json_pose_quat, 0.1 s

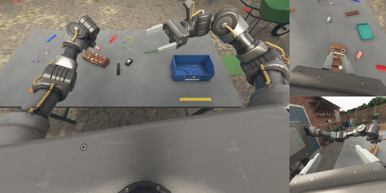R 481 -105 1171, -20 97 -10, 98 20 2, 110. L 765 301 972, 35 53 -78, 84 -55 0, 26. Base. Camera 112 -9 1423, 44 -7 -90, -15 -99 0
{"right": {"position": [0.481, -0.105, 1.171], "rotation": [0.514, -0.465, -0.580, -0.429], "gripper": 0.110}, "left": {"position": [0.765, 0.301, 0.972], "rotation": [0.158, -0.829, -0.447, -0.295], "gripper": 0.026}, "base": [0.000, 0.000, 0.000]}

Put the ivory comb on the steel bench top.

{"left": {"position": [0.765, 0.301, 0.985], "rotation": [0.159, -0.830, -0.447, -0.295], "gripper": 0.000}}
